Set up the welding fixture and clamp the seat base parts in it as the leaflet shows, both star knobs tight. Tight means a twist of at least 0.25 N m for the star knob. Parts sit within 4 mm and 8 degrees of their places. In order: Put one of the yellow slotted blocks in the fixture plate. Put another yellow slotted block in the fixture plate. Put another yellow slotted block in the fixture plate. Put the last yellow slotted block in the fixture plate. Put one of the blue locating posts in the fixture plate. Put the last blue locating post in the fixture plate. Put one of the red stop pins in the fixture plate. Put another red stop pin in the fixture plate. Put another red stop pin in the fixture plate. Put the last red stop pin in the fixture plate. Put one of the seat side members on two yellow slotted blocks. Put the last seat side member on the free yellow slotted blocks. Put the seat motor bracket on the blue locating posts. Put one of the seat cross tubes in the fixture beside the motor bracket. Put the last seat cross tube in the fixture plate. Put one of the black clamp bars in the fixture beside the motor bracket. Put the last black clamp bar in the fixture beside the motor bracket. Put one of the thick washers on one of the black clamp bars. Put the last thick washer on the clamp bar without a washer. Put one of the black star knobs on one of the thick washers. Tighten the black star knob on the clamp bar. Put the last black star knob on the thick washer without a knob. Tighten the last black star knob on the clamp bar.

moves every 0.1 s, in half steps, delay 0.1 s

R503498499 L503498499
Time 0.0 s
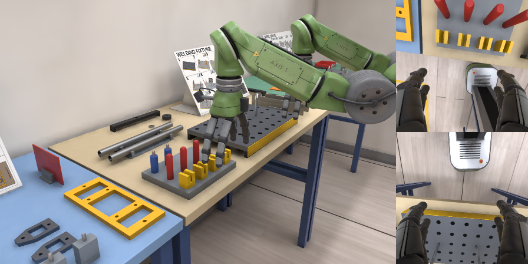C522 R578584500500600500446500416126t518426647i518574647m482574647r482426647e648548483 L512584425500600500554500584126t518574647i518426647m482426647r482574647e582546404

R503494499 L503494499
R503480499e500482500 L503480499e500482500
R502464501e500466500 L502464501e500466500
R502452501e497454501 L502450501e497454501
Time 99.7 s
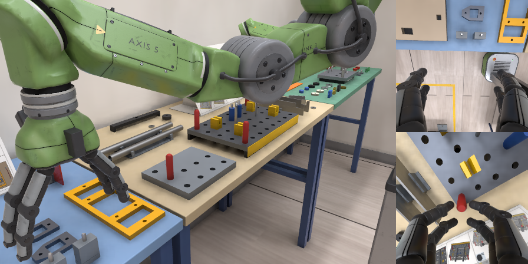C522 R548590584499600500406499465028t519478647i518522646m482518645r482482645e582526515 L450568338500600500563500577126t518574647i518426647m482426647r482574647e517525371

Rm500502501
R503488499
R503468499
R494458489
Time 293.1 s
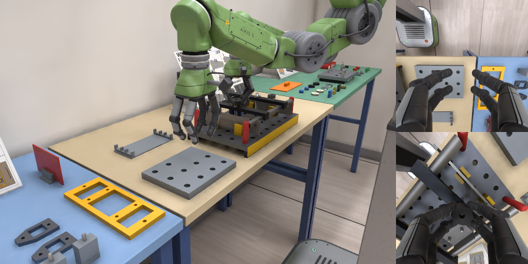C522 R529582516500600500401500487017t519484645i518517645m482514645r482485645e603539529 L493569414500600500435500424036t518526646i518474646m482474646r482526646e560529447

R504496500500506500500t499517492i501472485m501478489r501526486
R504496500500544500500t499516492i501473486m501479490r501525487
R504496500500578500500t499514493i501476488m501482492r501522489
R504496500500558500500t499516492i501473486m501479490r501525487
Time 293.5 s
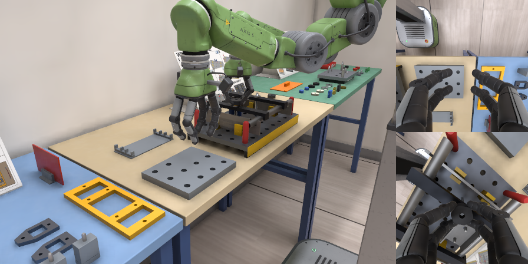C522 R529582516500600500400500509017t519484645i518517645m482514645r482485645e603539529 L493569414500600500435500424036t518526646i518474646m482474646r482526646e560529447

Rt499519491i501470483m501476488r501528485
Rt499513494i501477489m501484493r501520490
R504496500500500500500t499514494i501476489m501483493r501522490
R504496500500508500500t499518492i501471485m501478489r501527486
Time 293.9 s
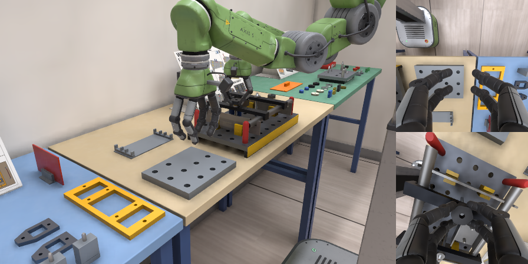C522 R529582516500600500403500526018t519483645i518517645m482514645r482485645e603540529 L493569414500600500435500424036t518526646i518474646m482474646r482526646e560529447

R504496500500544500500t500520490i501468482m501474487r501530484
R504496500500576500500i501468482m501474487r501529484
R504496500500558500500i501469483m501474487r501529484
R504496500499522502500t499517493i501472486m501478490r501526487
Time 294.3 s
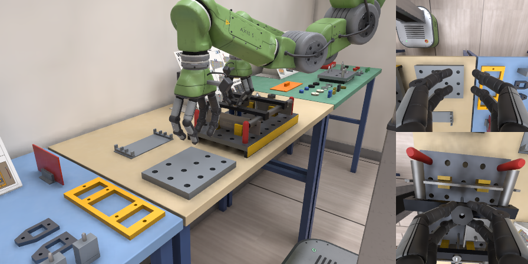C522 R529582516500600500419500558017t519484645i518517645m482514645r482485645e603540529 L493569414500600500435500424036t518526646i518474646m482474646r482526646e560529447

Rt499513495i501476489m501483493r501522490
Rt499516493i501473486m501480491r501525487
Rt499513494i501478489m501483492r501521490
Rt500505498i500492497m500494498r500507497
Rt500499500i500501500m500501500r500499500
Rt500499500i500501500r500499500
Rt500498500i500501500m500501500r500498500
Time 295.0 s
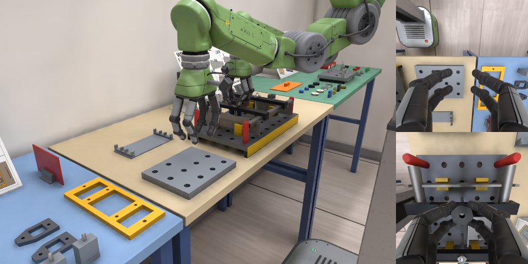C522 R529582516500600500421500562020t519483645i518518646m482515645r482484646e603540529 L493569414500600500435500424036t518526646i518474646m482474646r482526646e560529447

Rt500498500i500501500m500501500r500498500
Rt500494500i500505500m500507500r500493500
Rt499492500i500506500m500510500r500491500
Rt499494501i500507501m500511501r500493501
Rt499498501i500503501m500505501
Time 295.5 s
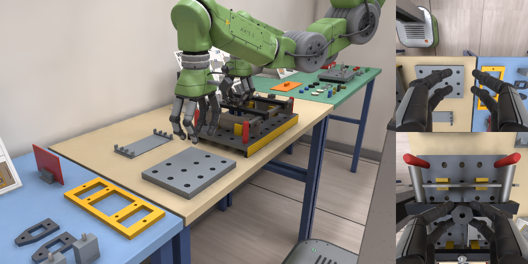C522 R529581516500600500421500562031t519476645i518523646m482521646r482478646e603540529 L493569414500600500435500424036t518526646i518474646m482474646r482526646e560529447

R504498502500492500500t500500501
R504498502500456500500m500499500
R503498499500416500500m500499500
R503498499500398500500
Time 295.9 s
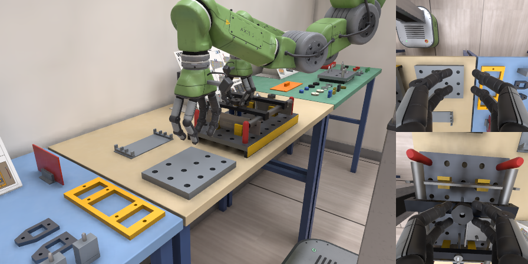C522 R530582516500600500413500550036t518474646i518526647m482527646r482474647e603540529 L493569414500600500435500424036t518526646i518474646m482474646r482526646e560529447

R504498502500396500500
R504500502500396500500
R503498499500396500500
R503498499500394500500
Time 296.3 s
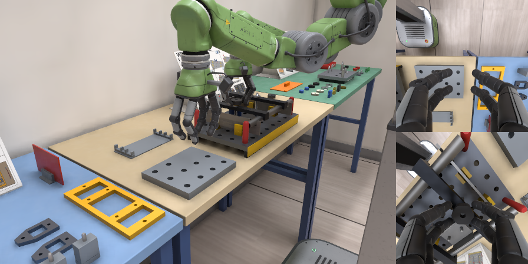C522 R529582516500600500403500474036t519474646i518526647m482526646r482474647e603539529 L493569414500600500435500424036t518526646i518474646m482474646r482526646e560529447

R502498501500396500500
R504498502500396500500
R504498500500402500500
R504498500500438500500
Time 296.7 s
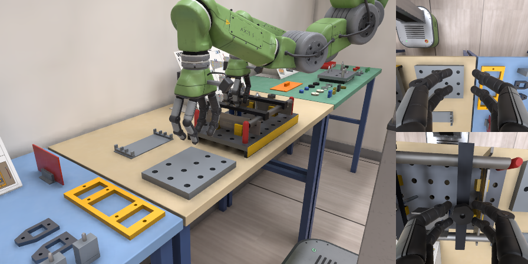C522 R529581516500600500451500413036t519474646i518526647m482526646r482474647e603538529 L493569414500600500435500424036t518526646i518474646m482474646r482526646e560529447

hold
hold
R502500501
hold
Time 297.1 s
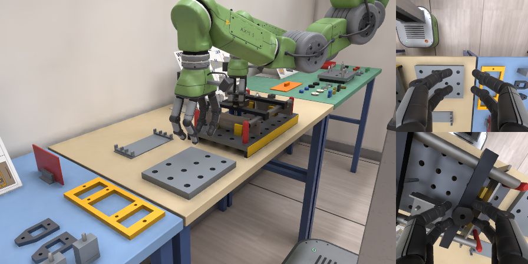C522 R530581516500600500477500403036t519474646i518526647m482526646r482474647e604537529 L493569414500600500435500424036t518526646i518474646m482474646r482526646e560529447

R502496501t500503500i500497500m500498500r500503500 L504496500
Rt500508500i500491500m500492500r500508500
Rt500512500i500488500m500488500r500512500
R504498500t500512500i500488500m500488500r500512500
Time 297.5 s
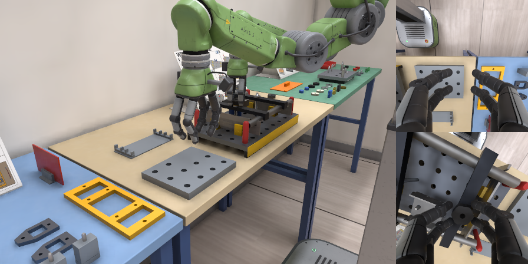C522 R529581516500600500476500403030t519477647i518523647m482524646r482476647e603537529 L494569414500600500435500424036t518526646i518474646m482474646r482526646e560529447

Rt500501499i500496498m500497498r500503498
Rt500508495i500484492m500484492r500516492
Rt500517490i500472485m500472485r500528485
Rt500522489i500468482m500467482r500533482
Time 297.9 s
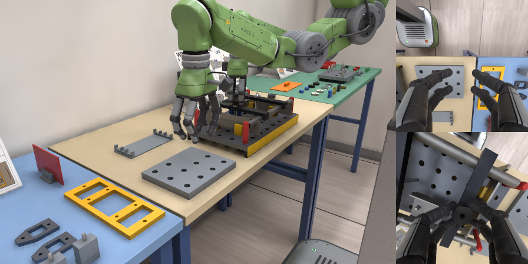C522 R529581516500600500476500403018t519483646i518517646m482519646r482482646e603537529 L493569414500600500435500424036t518526646i518474646m482474646r482526646e560529447

Rt500520490i500470484m500468484
Rr500530484
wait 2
R504494502499508502500
R504496502500544500500
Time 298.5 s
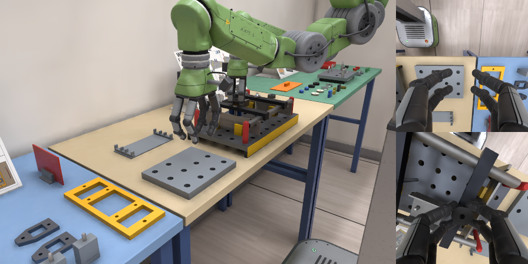C522 R529582516500600500477500403013t519485645i518515645m482517645r482484645e604537529 L493569414500600500435500424036t518526646i518474646m482474646r482526646e560529447

R504496502500576500500
R504496502500558500500
R504494502500522500500
hold
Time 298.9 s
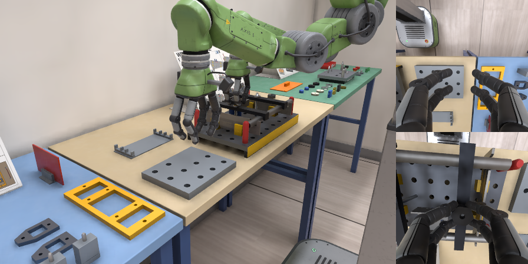C522 R529582516500600500442500418013t520485645i518515645m482517645r482484645e603538529 L493569414500600500435500424036t518526646i518474646m482474646r482526646e560529447

hold
R504496502500546500500 L504496502
R504496502500584500500
R504496502502562501500
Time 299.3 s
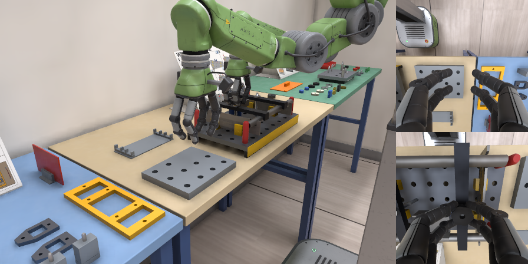C522 R529582516500600500431500428013t520485645i518515645m482518645r482484645e603538529 L493569414500600500435500424036t518526646i518474646m482474646r482526646e560529447

hold
hold
hold
R504496502500546500500
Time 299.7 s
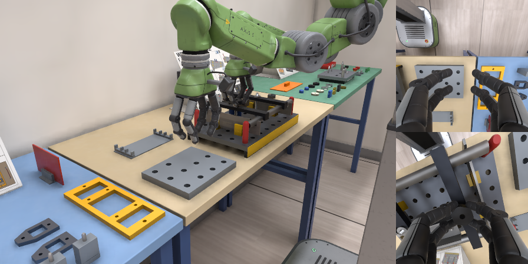C522 R529582516500600500414500448013t520485645i518515645m482518645r482484645e603539529 L493569414500600500435500424036t518526646i518474646m482474646r482526646e560529447

R504496502500584500500
R504496502500562500500
R504494502500524500500t498519491i501472485m501468483r501530484
hold
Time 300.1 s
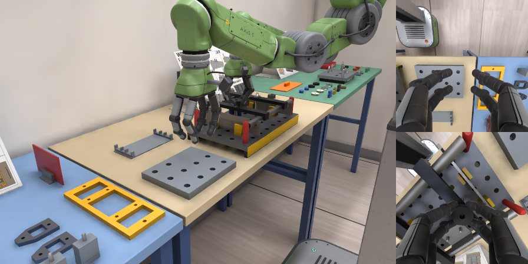C522 R529582516500600500401500484013t520485645i518514645m482518645r482484645e603539529 L493569414500600500435500424036t518526646i518474646m482474646r482526646e560529447

hold
R505496504499548502500
R505496504499584502500
R503496503500562500500
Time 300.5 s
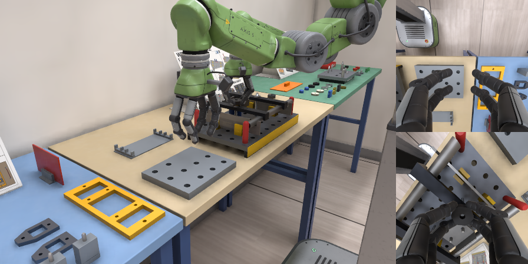C522 R529582516500600500400500499014t519485645i518515645m482518645r482484645e603540529 L493569414500600500435500424036t518526646i518474646m482474646r482526646e560529447

R505496504500526500500
hold
hold
Rt500510496i501485494m501482493r501516494
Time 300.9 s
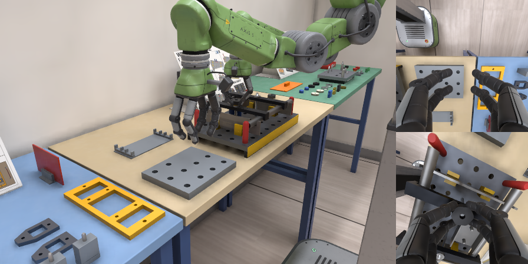C522 R529582516500600499403500524014t519485645i518514645m482518645r482484645e603540529 L493569414500600500435500424036t518526646i518474646m482474646r482526646e560529447

R505494504t500501500i500499500m500499500r500501500
Rt500499500i500501500m500501500r500499500
Rt500499500i500501500m500501500r500499500
Rt500498499i500501499m500501499r500498499
R503496503t500498499i500502499m500501499r500497499
Rt500493500i500509500m500505500r500492500
Ri500511501m500506501r500490501
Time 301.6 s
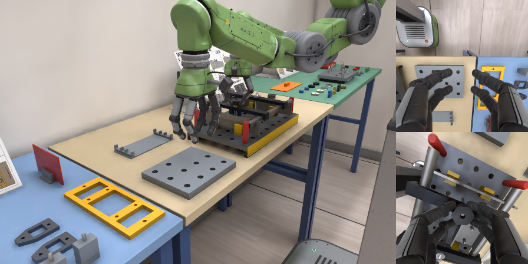C522 R529581516500600499403500525019t519482645i518517646m482522646r482483645e603540529 L493569414500600500435500424036t518526646i518474646m482474646r482526646e560529447

Rt499495501i500512501m500504501r500490501
Ri500506501m500501501r500496501
Rt500498501i500501500r500500501
R503498499i500498500
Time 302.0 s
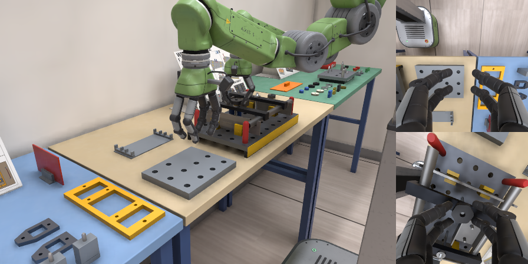C522 R529581517500600499403500526037t518475646i518528646m482527647r482472646e603540529 L494569414500600500435500424036t518526646i518474646m482474646r482526646e560529447

R503486499
R504468500r500501500
R509462515500492500500
R518468543500478500500
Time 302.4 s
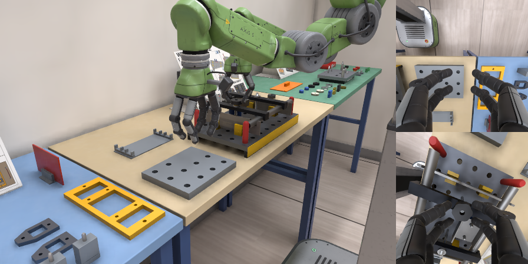C522 R529578516500600500403500526037t519474647i518527646m482526647r482474647e602539529 L493569414500600500435500424036t518526646i518474646m482474646r482526646e560529447

R527480571500462500500e523484528
R533498592501452498500e535482535
R538508600501448498500e538488537
R538510602500446500500e536496536
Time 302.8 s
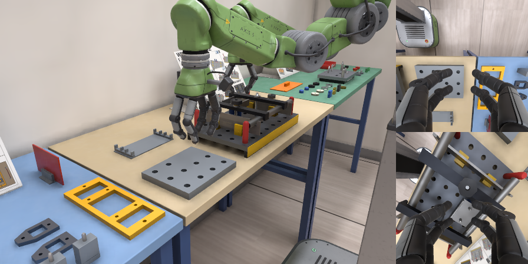C522 R534574530500600500400500501037t519474647i518527646m482526647r482474647e607536535 L493569414500600500435500424036t518526646i518474646m482474646r482526646e560529447

R537510600502446501500
R538510600503444499500
R541510599503444499500
R542510598501446498500
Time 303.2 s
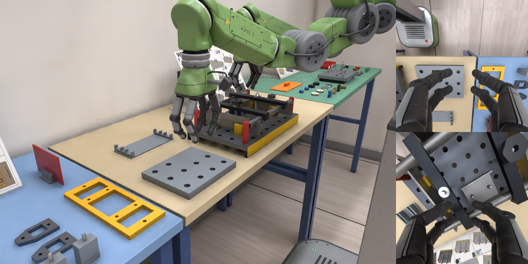C522 R542576553499600499408499460037t519474647i518527646m482526647r482474647e615536543 L493569414500600500435500424036t518526646i518474646m482474646r482526646e559529447

R544510598501446498500
R546510597502446501500
R549510596502444501500
R552510595503444499500
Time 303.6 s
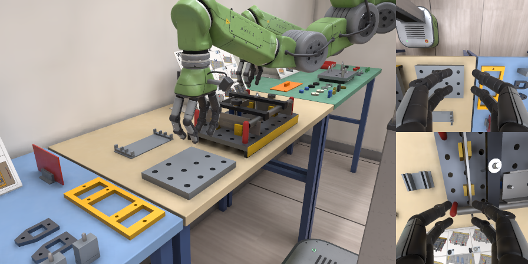C522 R551579575500600499433499426037t519474647i518527646m482526647r482474647e621536549 L493569414500600500435500424036t518526646i518474646m482474646r482526646e560529447

R553510592503446499500
R555510593502446501500
R558510592502444501500
R559510588501446498500
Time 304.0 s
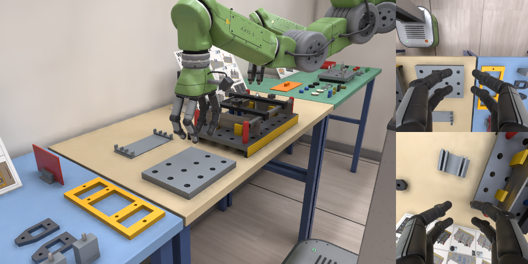C522 R562581596499600499469499405037t519474647i518527646m482526647r482474647e625534555 L493569414500600500435500424036t518526646i518474646m482474646r482526646e559529447

R561508589501446498500
R563508590502444501500
R564510588502446501500
R565512586503446499500
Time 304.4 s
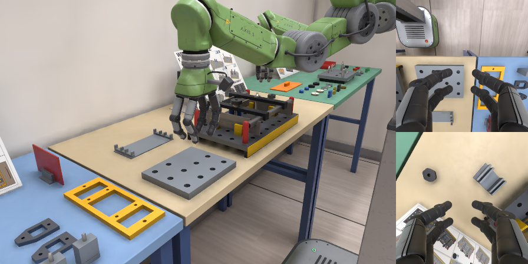C522 R574583616500600499511499401037t519474647i518527646m482526647r482474647e628532562 L493569414500600500435500424036t518526646i518474646m482474646r482526646e559529447

R560526582503448499500
R554546575502454501500
R544560559502464501500
R528570536502476501500
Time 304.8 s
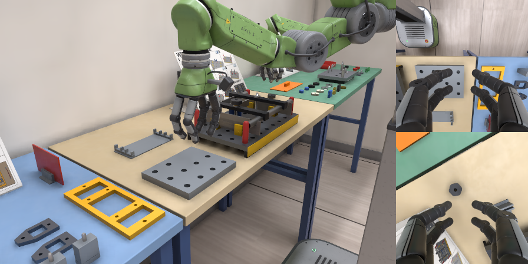C522 R587590634500600499547499412037t519474647i518526646m482526647r482474647e630531570 L494569414500600500435500424036t518526646i518474646m482474646r482526646e559529447

R514564517502488501500
R506550505504496500500
R503532499504498500500
R501516498
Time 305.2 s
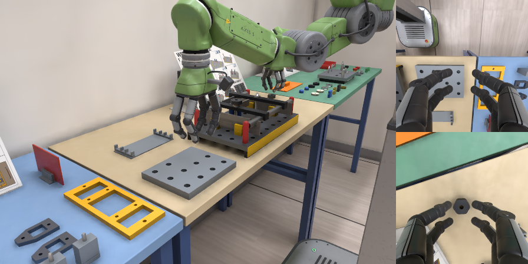C522 R591603640500600499558499418037t519474647i518526646m482526647r482474647e630534574 L494569414500600500435500424036t518526646i518474646m482474646r482526646e559529447

R501508498
hold
hold
hold
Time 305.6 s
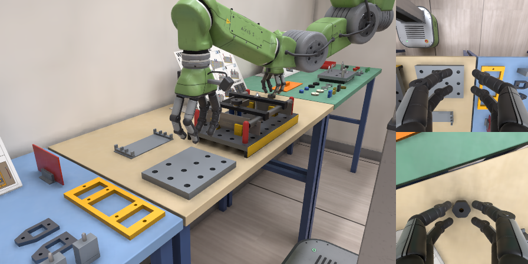C522 R591606639500600500558500418037t519474647i518526646m482526647r482474647e630535573 L494569414500600500435500424036t518526646i518474646m482474646r482526646e559529447

hold
hold
R501500498
hold
R501500498
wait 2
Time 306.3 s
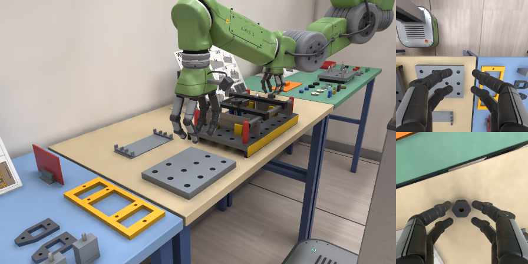C522 R591606639500600500558500418037t519474647i518526646m482526647r482474647e630535573 L494569414500600500435500424036t518526646i518474646m482474646r482526646e559529447

R500512500
R498522499499498502500
R499526497
R501524498
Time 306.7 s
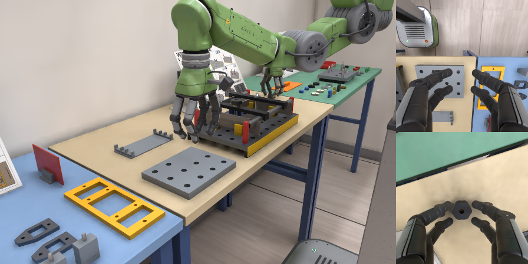C522 R590609639500600500559500419037t519474647i518526646m482526647r482474647e630535574 L494569414500600500435500424036t518526646i518474646m482474646r482526646e559529447

R502514501
hold
hold
hold
Rt500505500i500495500m500494500r500506500
